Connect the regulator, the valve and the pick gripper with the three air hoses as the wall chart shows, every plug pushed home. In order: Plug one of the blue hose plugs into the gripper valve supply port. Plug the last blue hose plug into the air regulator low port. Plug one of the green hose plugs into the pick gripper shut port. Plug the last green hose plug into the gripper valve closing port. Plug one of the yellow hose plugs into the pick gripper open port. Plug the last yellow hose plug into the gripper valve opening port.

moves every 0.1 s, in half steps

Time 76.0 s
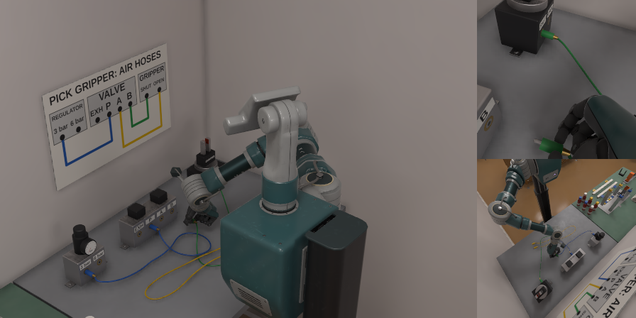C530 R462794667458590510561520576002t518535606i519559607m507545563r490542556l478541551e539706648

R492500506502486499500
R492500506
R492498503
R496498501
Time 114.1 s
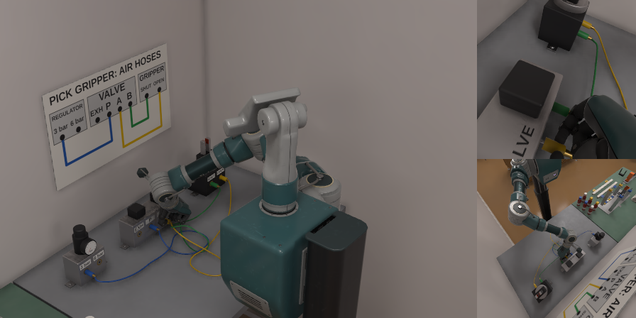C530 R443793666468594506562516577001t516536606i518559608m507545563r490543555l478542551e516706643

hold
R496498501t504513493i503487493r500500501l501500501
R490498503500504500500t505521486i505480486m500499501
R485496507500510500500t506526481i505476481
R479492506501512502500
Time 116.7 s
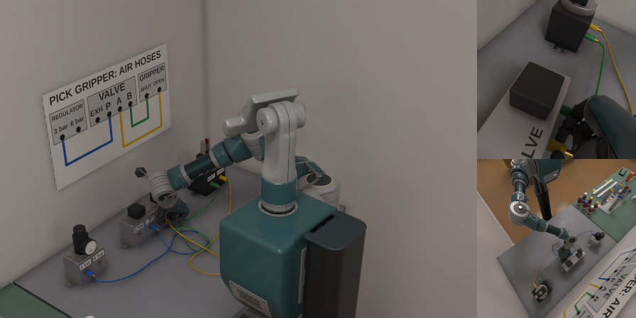C530 R441794668468595505559516579000t516538605i518559608m507546562r490544556l478542551e516706643

hold
Rt504522484i505478484
Rt501510495i502490495
Rt500499500i500499500
Ri500501500
Rt500498500i499502500
Rt500498500i499502500
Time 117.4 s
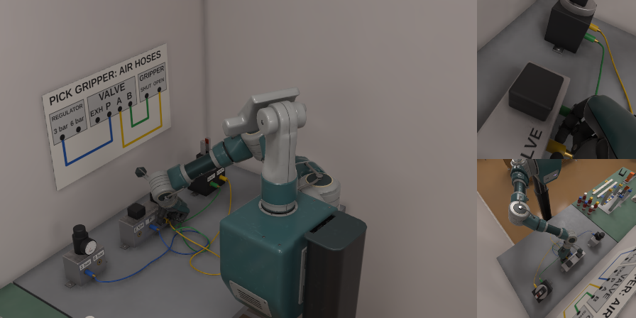C530 R441793668468595505560516579003t516535606i518561608m507546562r490544556l478542551e516706643

Rt500496500i499504499m500500501
Rt501495500i500504499m500499505r500499502l500499501
Rm500498507r500498506l501498505
Rt502498500i500503500m500498507r500496506l500498504
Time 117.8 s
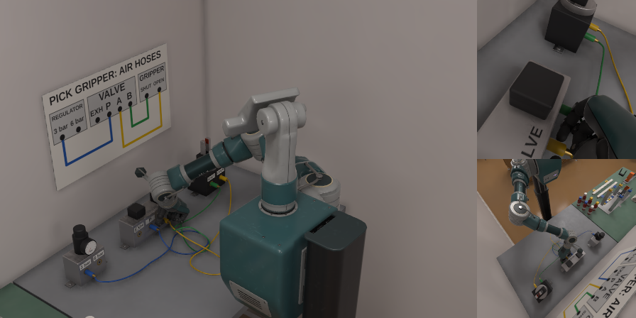C530 R441794667468595505559516579009t516530606i518564607m507544566r490542558l478541552e516706643

R502498499m499499507r500498506l501498506
R503488498r500499505
R506476495t500497501i499504501l501500504
R514466486t499491500i498508500m500501502l500500502
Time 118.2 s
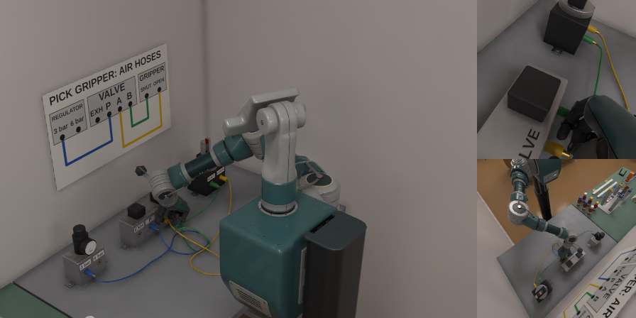C530 R442791667468595505560516579011t518529606i518567607m506543573r490540565l479539558e517705643

R527462476t498487501i498512500
R542458467t498488502i498510501m500500501
R557458455
R566458451i500502501
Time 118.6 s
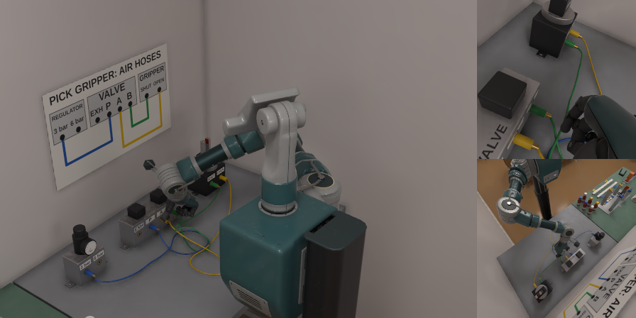C530 R451783661467594505560516579030t516516608i516579609m506544575r490540566l479539559e526699646

R566460451
R557466455
R547472463
R529484475
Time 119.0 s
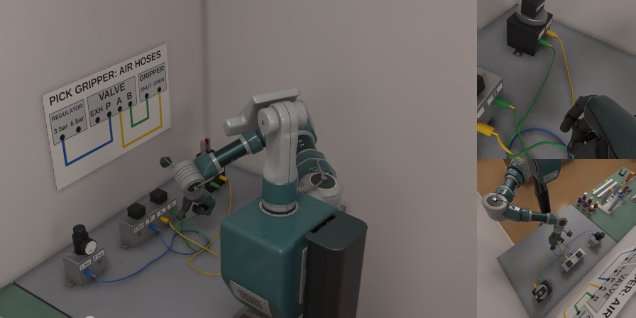C530 R463775652467594505559516579031t515515608i516579609m506543575r490540566l479539559e537695647

R511494489
hold
hold
hold
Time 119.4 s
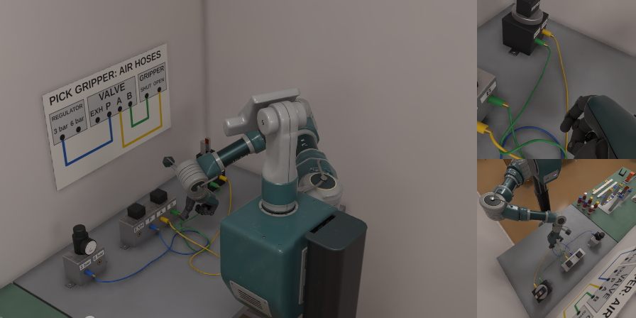C530 R464775651468594505560516579031t515515608i516579609m506543575r490540566l479539559e538695647

hold
hold
hold
hold
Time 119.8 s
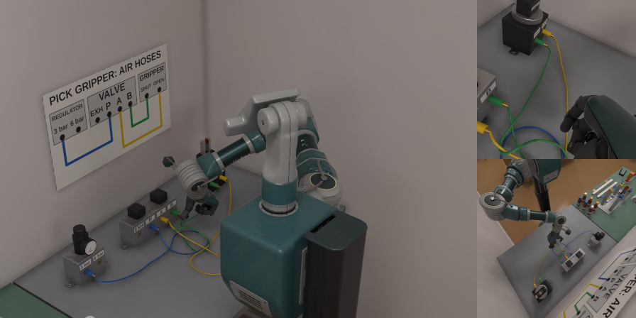C530 R464775651468595505560517579031t515515608i516579609m506543575r490540566l479539559e538695647

hold
hold
hold
hold
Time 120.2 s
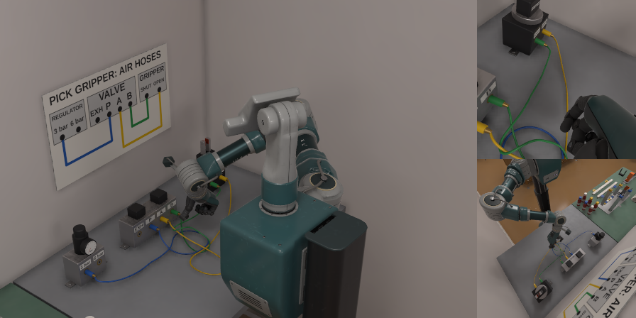C530 R464775651468595505560517579031t515515608i516579609m506543575r490540566l479539559e538695647

done
